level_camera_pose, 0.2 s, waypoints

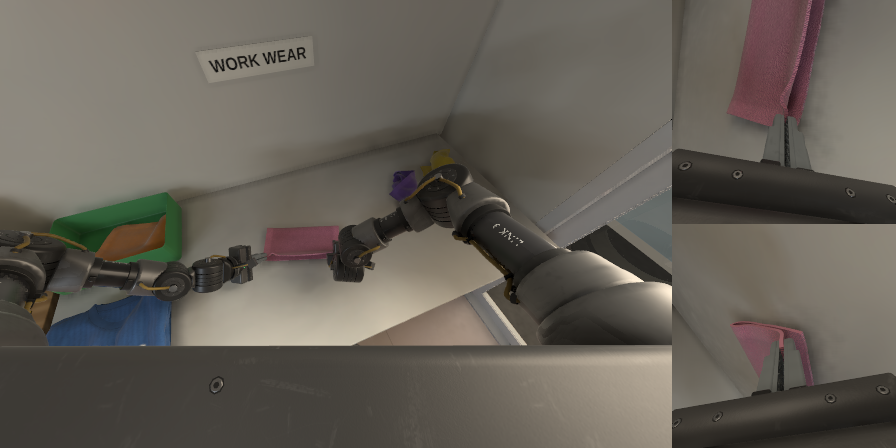R 4 716 364, -14 77 62, 4 63 -77, 3. L -257 715 344, 40 70 59, 3 63 -77, 2. Base. Head 0 56. Camera 747, 0 83 56, 100 0 0
R501679341486577562504563423003 L436679336540570559503563423002 B500500500 E500500

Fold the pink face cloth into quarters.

R501680341486576563504564423004 L436679336539570560503564423002
